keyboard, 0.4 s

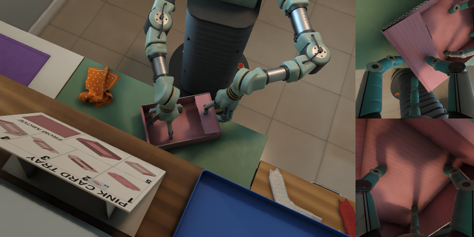R -8 1175 484, 0 100 1, -20 0 98, 130, tips 0 -73 146, 63 37 146, -63 36 147. L 183 1120 504, -34 94 -7, -92 -35 -20, 56, tips 0 36 146, 31 -18 146, -31 -18 146. Base. Camera 1191, 3 92 39, 100 -3 0

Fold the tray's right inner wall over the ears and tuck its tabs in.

R> x15 L> f9 l1 thumb 0 1 0 index 0 0 1
